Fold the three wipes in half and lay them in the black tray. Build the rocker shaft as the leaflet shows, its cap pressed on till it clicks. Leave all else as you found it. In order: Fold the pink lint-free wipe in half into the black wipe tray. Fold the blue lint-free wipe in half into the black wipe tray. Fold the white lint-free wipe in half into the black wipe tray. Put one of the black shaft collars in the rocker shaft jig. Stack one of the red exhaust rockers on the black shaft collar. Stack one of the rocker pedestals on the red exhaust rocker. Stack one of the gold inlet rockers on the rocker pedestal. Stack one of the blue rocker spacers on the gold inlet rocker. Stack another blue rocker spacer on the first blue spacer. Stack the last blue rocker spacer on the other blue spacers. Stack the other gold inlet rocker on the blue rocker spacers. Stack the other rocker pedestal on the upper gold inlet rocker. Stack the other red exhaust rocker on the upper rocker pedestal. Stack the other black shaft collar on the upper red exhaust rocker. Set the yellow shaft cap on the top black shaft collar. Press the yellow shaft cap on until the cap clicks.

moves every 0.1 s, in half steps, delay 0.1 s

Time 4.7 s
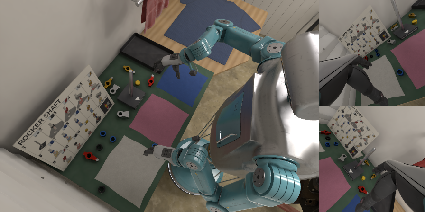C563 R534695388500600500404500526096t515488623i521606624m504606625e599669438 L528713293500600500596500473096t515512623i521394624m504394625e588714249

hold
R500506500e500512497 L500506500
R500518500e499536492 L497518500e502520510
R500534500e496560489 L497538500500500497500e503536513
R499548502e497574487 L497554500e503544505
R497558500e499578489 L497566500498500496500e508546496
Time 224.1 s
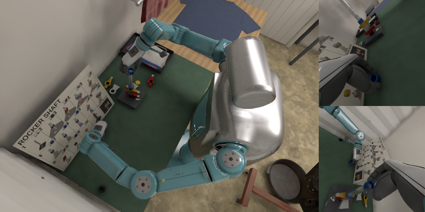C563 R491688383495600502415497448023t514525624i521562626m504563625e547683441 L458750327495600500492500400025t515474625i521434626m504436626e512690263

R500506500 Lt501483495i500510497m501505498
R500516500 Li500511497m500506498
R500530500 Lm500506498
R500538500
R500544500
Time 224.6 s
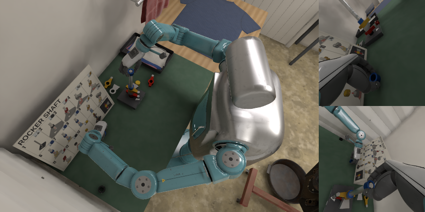C563 R491691382495600502415497448023t514525624i521562626m504563625e548685442 L458750327495600500492500400023t515472624i522434625m504436625e512690263

R500544500
R500540500
R500532500e512512507
R500522500
R500510500
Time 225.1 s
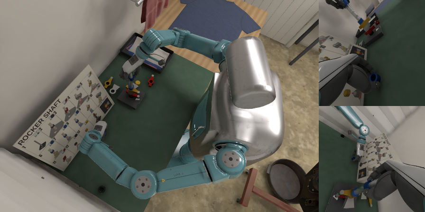C563 R491702382496600502415497448023t514525624i521562626m504563625e551691443 L458750327495600500492500400023t515472624i522434625m504436625e512690263

hold
hold
Rt501509498i500494498m500498499
Rt500503500i500498500m500499500
Rt500499500i500501500m500501500
Rt500499500i500501500m500501500
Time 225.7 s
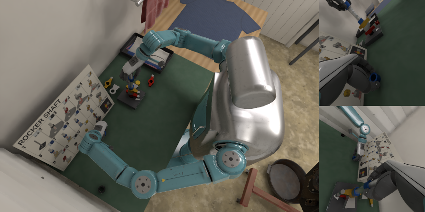C563 R491703382495600502415497448024t514524624i521563626m504564625e552692444 L458750327495600500492500400023t515472624i522434625m504436625e512689263

Rt500498500i500502500m500502500
Rt500498500i500502500m500503500
Rt500495500i500507500m500507500
Rt501490500i500514499m500512500
Rt501492500i500513499m500511500
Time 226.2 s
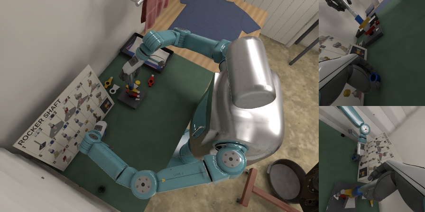C563 R491703382495600502415497448035t514520624i521568626m504570625e552691444 L458750327495600500492500400023t515472624i522434625m504436625e512689263

Rt501496500
Rt501500500
Rt500501500
hold
Ri500499500
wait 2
R500478500t500494500i500506500m500505500
R500454500503500500500t500489500i500511500m500511500
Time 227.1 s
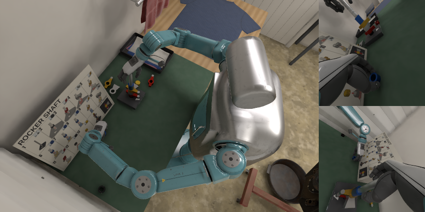C563 R491703382495600502415497448049t515515624i521579625m504579626e552691443 L458750327495600500492500400023t515472624i522434625m504436625e512689263

R500434500504500501500t500484500i500516500m500515500
R500426500504500501500t500483500i500517500m500517500
R500432500506500499500t500485499m500515500
R501448498506500499500
R509470502504498501500i500504499
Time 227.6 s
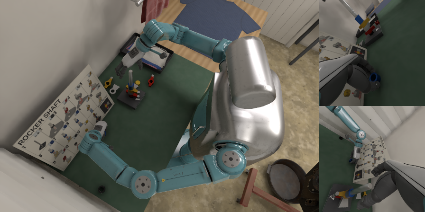C563 R490687383495600505415499448093t515493624i521601625m504600626e546682441 L458750327495600500492500400023t515472624i522434625m504436625e512689263

R522488510504496501500
R548500526506492502500 L502490501
R574508542505490504500 L503480500501500498500
R588510553505492504500 L504466498e496478486
R587514558506492502500 L506456499503500497500
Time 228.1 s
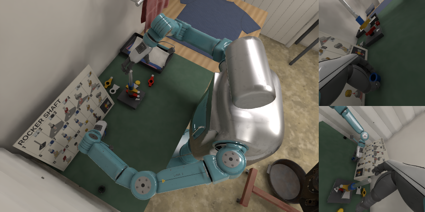C563 R500684388493599510417499444096t515490624i521604624m504604626e551680447 L458749327495600501492500400023t515472624i522434625m504436625e512689262

R567520554506490502500 L508446499
R545528549504488501500 L513438503
R529548544504488501500 L520428511
R520568542503486503500 L526422519
R517588539505486504500 L531416525
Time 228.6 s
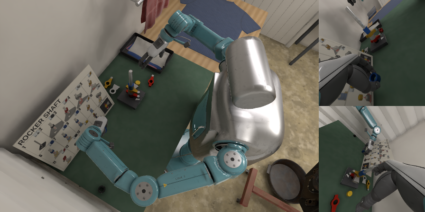C563 R515691401489598513423500436096t515489624i521604624m504604626e569685460 L461734328496600502492501400023t515472624i522434625m504436625e511682257

R517598537505486504500 L534414528e496456492
R515602533505486504500 L535416533e496456499
R512598530505486504500 L533422535e495460506
R505584525505488504500 L531430538e494462511
R498568522503488503500 L530434540e492464519
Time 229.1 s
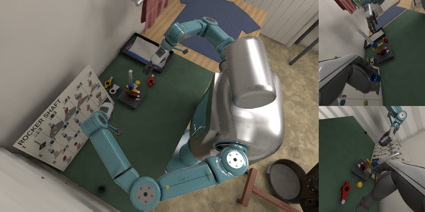C563 R519716410483597515432500427096t515489624i521605624m504604626e593691467 L469712335496600502492501400022t515472624i522434625m504436625e510671256

R480556522503486503500 L529436544
R457548527500486503500 L529434550
R432544530500486503500 L530436555500498500500
R415538534503488503500 L529438560
R410530532503488503500 L531444561
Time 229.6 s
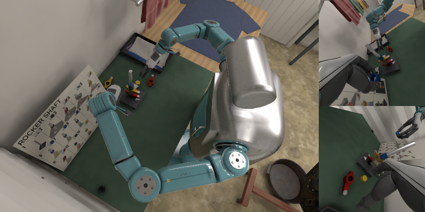C563 R511730417479597514441499419096t515489624i521605624m504604626e594696465 L477695348496600502493501400022t515472624i522434625m504436625e508662263

R412524529503488503500 L531450561
R420516520500488503500 L526460560e498470550
R426510509500490503500 L523470557501498498500e499474548
R425504494502492501500 L518484554e502480542
R422502478502494501500 L517492549
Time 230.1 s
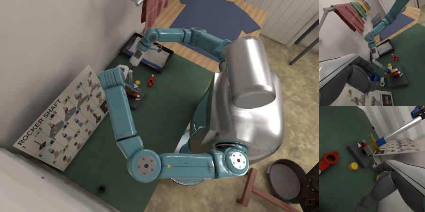C563 R489736423476596513451499413096t515489624i521605624m504604626e577702457 L485683363497600501494501400022t515472624i522434625m504436625e507654275

R422500463502494501500 L513498547
R424502457500494500500 L512502546
R430502453500494500500 L512504543
R438504455502492501500 L511504540
R449508461502492501500 L509504536
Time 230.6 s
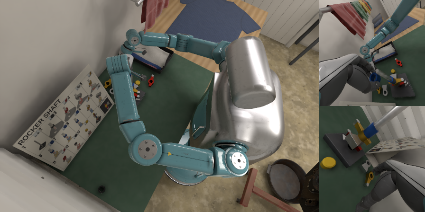C563 R469737414476596511456500410096t515489624i521605624m504604626e557701443 L488682376497600502494501400022t515472624i522434625m504436625e508652286

R460512467500494503500 L508506532
R467516474499496502500 L507506523
R475520477500496500500 L505506517
R483518483 L502504507
R490514490502498501500 L500502503
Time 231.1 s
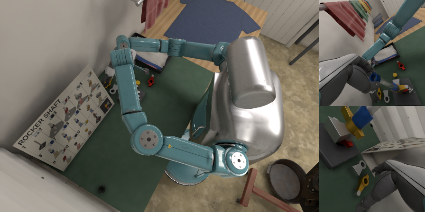C563 R458741406475596510461500408096t515489624i521605624m504604626e547698432 L490683383497600502494502400022t515472624i522434625m504436625e509653293

R495508496
hold
hold
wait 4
R500504500 L500504500
R500512500 L500508500499500502500
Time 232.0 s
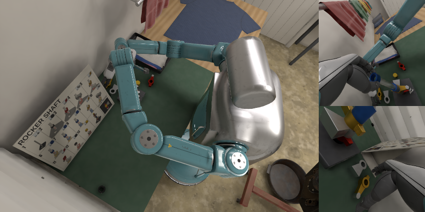C563 R457743404474596511462500407096t515489624i521605624m504604626e546698430 L490684384497600502494502400022t515472624i522434625m504436625e509653293

R501518498 L500512500
R501522498 L500514500
R498524499 L500516500
R498524499 L500516500
R500520500
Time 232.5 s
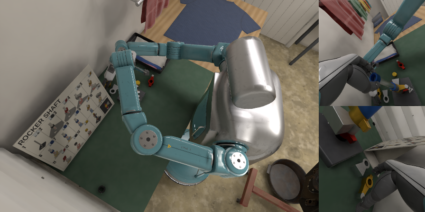C563 R457747404474596511462500407096t515489624i521605624m504604626e546700429 L490687384496600501494501400022t515472624i522434625m504436625e509654293

R500512500
R500506500
R500502500
hold
hold
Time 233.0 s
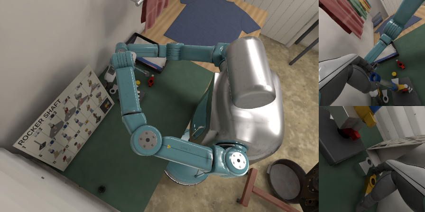C563 R457750404474596511462500407096t515489624i521605624m504604626e546701428 L490688384496600501494501400022t515472624i522434625m504436625e508655293

hold
Rt500507501i500492501m500496500 L500512500t502483495i499513496
R499500502 L500524500t502482495
Rt500506500i500494500m500496499 L500536500e497516495
Rt500504500i500495500m500496500 L498542499e497514495
Rt500504500i500495500m500495500 L500544500
Rt500505500i500499500m500495500 L500542500
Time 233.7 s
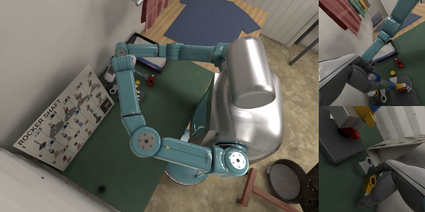C563 R457750404474596511462500407085t515498624i521595625m504599625e546701428 L490695384496600501494501400022t515472624i522434625m504436625e508658292

Rt499500500m500495500 L500538500
Rt500499500m500495500 L500526500
Rt500499500m500495500 L501514498
Rt500505501i500497501m501500500
Rt501512501i500492501m500499500
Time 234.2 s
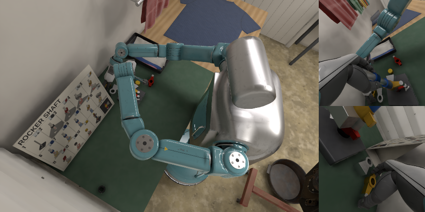C563 R457750404474596511462500407081t515498624i521595625m504592625e546700427 L490703383496600501494501400022t515472624i522434625m504436625e507662291

Rt501519501i500487501m500496500
Rt501520500i499486500m500494499
Ri499485501 Lt501491498i499507498m500503499
Rt501519500i499484500m500498500 Lt500499500i500501500m500501500
Lt500501500i500499500m500499500
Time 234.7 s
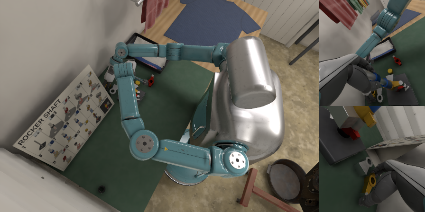C563 R457750404474596511462500407074t515502625i521594625m504588625e546700427 L490703383496600501494501400023t515472624i522434625m504436625e507662291

Ri499483500 Lt500501500i500498500m500498500
Lt500501500i500498500m500497500
Lt500502500i500497500m500497500
Lt500508500i500492500m500491500
Lt500511500i500490500m500489500
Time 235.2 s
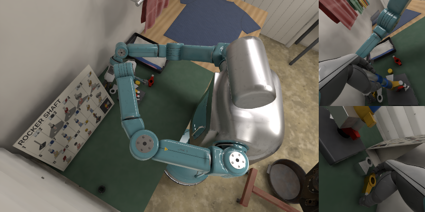C563 R457750404474596511462500407074t514502625i522594625m504588625e546700427 L490703383496600501494501400029t515475625i522431626m504432626e507662291

Lt500508500
hold
Li499499500
hold
Rt503518500m501499500
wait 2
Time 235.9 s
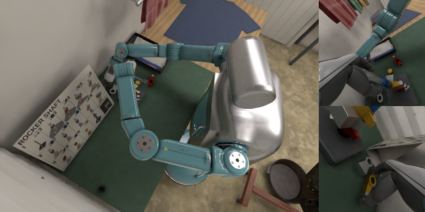C563 R457750404474596511462500407074t514502625i522594625m504588625e546700427 L490703383496600501494501400049t515485625i521421626m504421626e507662291

R500486500 L499478502
R500472500 L499454502
R500458500 L502432501
R502454501 L503424500499500502500
R503462505500504500500 L500430500e508456509
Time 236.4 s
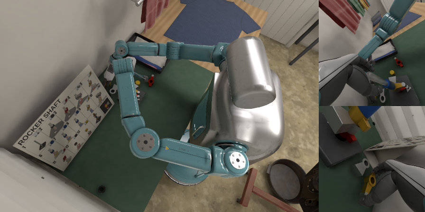C563 R457746404474596511462500407074t515502625i522594625m504587625e546699429 L490695384496600501494501400049t515485625i521421626m504421626e508658292

R508476512500508500500 L500448497499500502500
R525488533500512500500 L496472489499498502500
R543492555500516500500e550512562 L492490475499496502500
R560496572498518499500e569514574 L483502445500494500500
R570496575498520499500e579512574 L473506416500492500500
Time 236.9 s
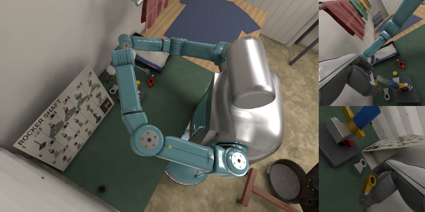C563 R462739411475596513454500411074t515502625i522594625m504587625e552700438 L489683381495600500495500400049t515485625i521421626m504421626e509651291

R575496563500520500500 L467508398500490500500
R573494544500518500500 L468508397500490500500
R570494515500522500500 L475514407500488500500
R569494491500528500500 L479520418499484502500e509508425
R577492478498530499500 L482526424499482502500e513506430
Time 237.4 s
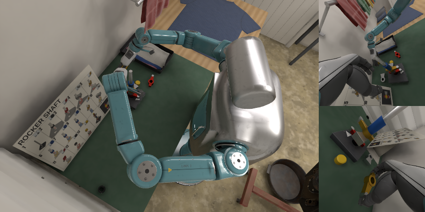C563 R481738425478596517439500421074t515502625i522594625m504587625e572702454 L482685357494600500505501400049t515485625i521421626m504421626e508655268

R587490472498532499500 L485532426499480502500e517512429
R591492471498532499500 L487546427497480503500e519518433
R591492471500532500500 L487552430497478503500e522520435
R585488471500532500500 L489560432499478502500e524522439
R577486472498532499500 L493566432499480502500
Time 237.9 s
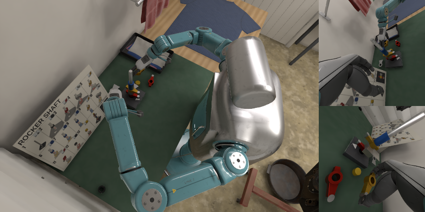C563 R503736419483596523419500442074t515502625i522594625m504587625e589702461 L478695338492600498523500403049t515485625i521421626m504421626e513658250

R557482477498530499500 L495566439499482502500
R542476480500530497500 L496560448500484503500
R529458477500528497500 L497550462499486502500
R520436472500526500500 L499538473499490502500
R512416466500526500500 L499520486
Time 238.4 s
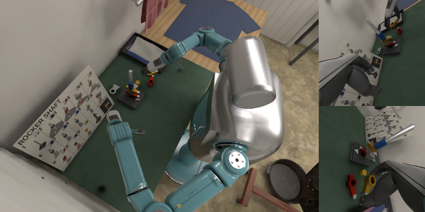C563 R518730413491596526406500466074t515502625i522594625m504587625e591703461 L477711323491600496538500407049t515485625i521421626m504421626e519665237

R506408461500526497500e388490461 L499508494
R502412460500522497500e386464466
R502422466500518500500e405424484 L500500500
R501428467500518500500e421382503
R496428466500520500500e432352501
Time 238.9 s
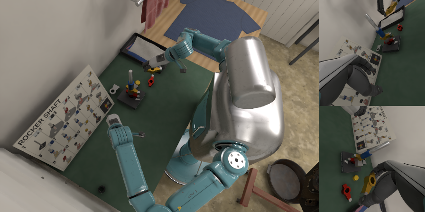C563 R520708403496596527401500487074t515502625i522594625m504587625e567697454 L476714321490599496540500408049t515485625i521421626m504421626e520666235

R486428466500524500500e440352488
R471428466500524500500e447374470
R457430468500522500500e454396458
R447438467500518500500e463414454
R441448468499518502500e469426452
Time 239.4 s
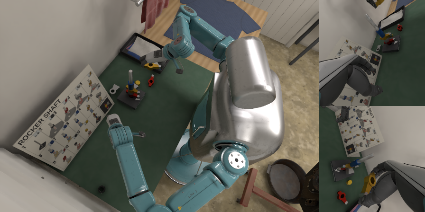C563 R515690395502596528400500507074t515502625i522594625m504587625e551663449 L477714321490599496540500408049t515485625i521421626m504421626e520666235

R443462472499516502500e477438455
R446478474499514502500t501518500i498482501e485444462
R452492477499510502500e489454466 Le501498498
R456498478499506502500e489464466
R464504481499504502500e493472474
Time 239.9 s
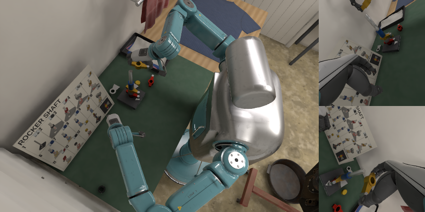C563 R501682387506596527402500521074t515502625i521594625m504587625e545647438 L477714321490599496540500408049t515485625i521421626m504421626e520666235

R469506485e495478478
R476506488500502500500e497480482
R484506492e497488487
Re501490496
hold
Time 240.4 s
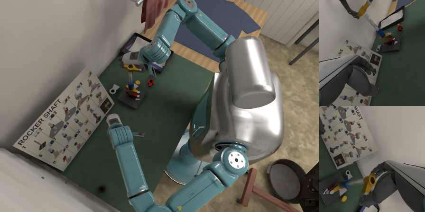C563 R493683383507596527403500523074t515502625i521594625m504587625e544641432 L477714321490599496540500408049t515485625i521421626m504421626e520666235

hold
R500500500
hold
hold
hold
R503500500494500501500
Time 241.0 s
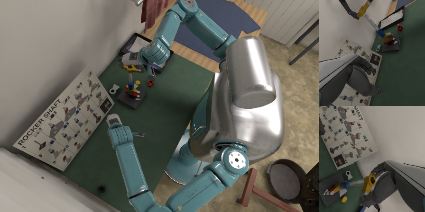C563 R493683383507596527403500523074t515502625i521594625m504587625e544640432 L477714321490599496540500408049t515485625i521421626m504421626e520666235

R504504501488500498500
R503510503
R500514500496500499500
R498516499
R500516500t500518499m501500500
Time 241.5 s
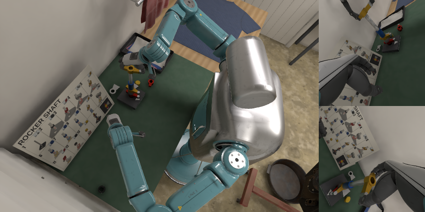C563 R494686383507597521403502523074t515502625i521594625m504587625e544642434 L477714321490599496540500408049t515485625i521421626m504421626e520666235

R502510501
R500504500
hold
hold
hold
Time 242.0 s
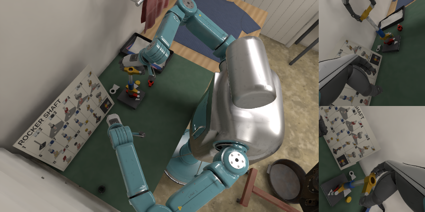C563 R494688383507597521403502523074t514502624i521595625m504588625e544644434 L477714321490599496540500408049t515485625i521421626m504421626e520666235

R500512500500504500500
R500524500500508500500
R498534499500516500500
R500536497500522500500
R500536497502524501500e486504479
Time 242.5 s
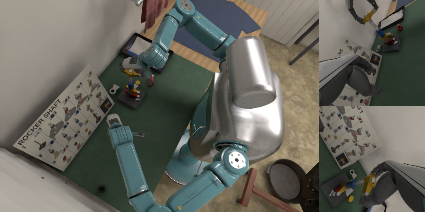C563 R493693383509597521405502531074t514502624i521595625m504588625e543646433 L477714321490599496540500408049t515485625i521421626m504421626e520666235

R498536499502522501500t502518500e490492477 Le499498502
R498534499500522500500e491496480
R498532499498520499500
R498524499500512500500
R500516500
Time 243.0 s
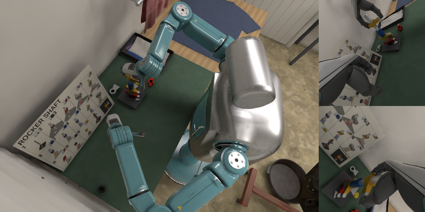C563 R493702382513597519413502549074t514502624i521595625m504588625e540647428 L476714321490599496540500408049t515485625i521421626m504421626e520666235

R500508500
hold
hold
hold
Rt503518500
hold
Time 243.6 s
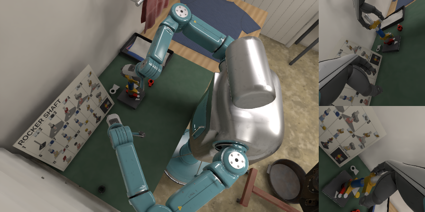C563 R493704382513597519413502550074t514502624i521595625m504588625e539648427 L477714321490599496540500408049t515485625i521421626m504421626e520666235

hold
Rt501509501i499491501
Rt499500500i500500501
Rt499499500i500501500m500501500
Rt499499500i500501500m500502500
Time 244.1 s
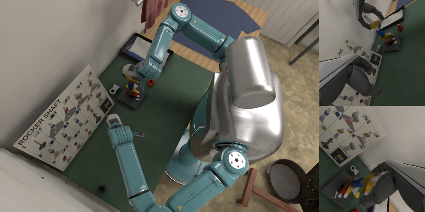C563 R493704382513597519413502549075t515501624i521596625m505588625e539648427 L477714321490599496540500408049t515485625i521421626m504421626e520666235

Rt500498500i500502500m500503500
Rt500498500i500502500m500504500
Rt500493500i500504500m500511500
Rt500492500i500505500m500511500
hold
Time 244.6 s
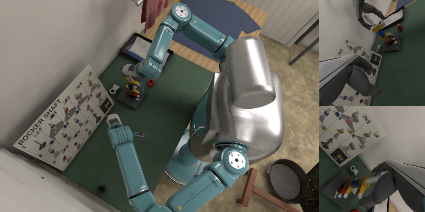C563 R493703382513597519413502549085t514497624i521599625m505594625e539648427 L477714321490599496540500408049t515485625i521421626m504421626e520666235

Ri500501500
Ri500499500
hold
hold
hold
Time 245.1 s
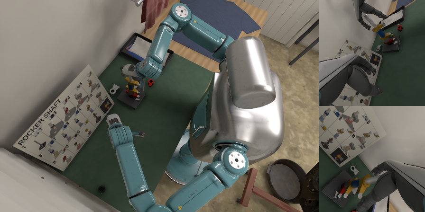C563 R493703382513597519413502549096t515491624i521602625m505601625e539648427 L477714321490599496540500408049t515485625i521421626m504421626e520666235

R501478498t501506500i500494500m500495500e505474494 Le500502500
R501452498503500500500e510454490
R500430500506498499500t500505500e517438488
R500424500506498499500t500505501i500497501m500498500e521434484
R500436500506498499500t500501500i500500501e518446484
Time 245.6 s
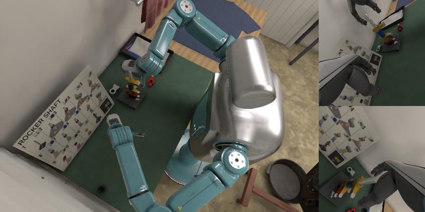C563 R493693382513597521413501549084t515498624i521596625m505597625e541640426 L477714321490599496540500408049t515485625i521421626m504421626e520666235

R503458503506494499500i500501500
R514480514503484500500i500501499
R529496528500474500500t500499500
R545506547500468500500
R559510558498468499500
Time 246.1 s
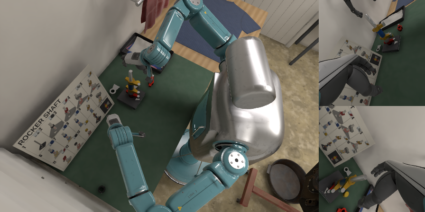C563 R497685386510596525407500536083t515498624i521596625m505596625e547632429 L477714321490599496540500408049t515485625i521421626m504421626e520666235

R564512564497468500500
R562514563497468500500
R548518552498468499500
R534522541500468497500
R525530533501468498500
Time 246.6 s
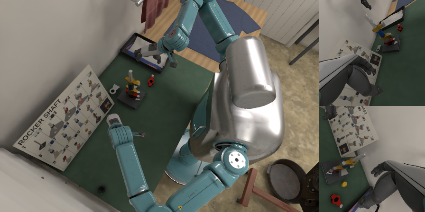C563 R511689402501597526400500507083t515498624i521596625m505596625e564639453 L477714321490599496540500408049t515485625i521421626m504421626e520666235

R520540529500468500500
R520550526498468499500
R518556525498468499500
R518562522498466499500
R515566520498468499500
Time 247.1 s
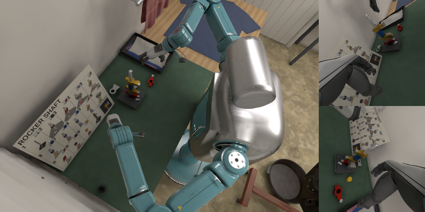C563 R516701409494597525403500477083t515498624i521596625m505596625e578650465 L477714321490599496540500408049t515485625i521421626m504421626e520666235

R512566517499468502500
R510566516499468502500
R508564512498468499500
R502560507498468499500
R487558507500468500500
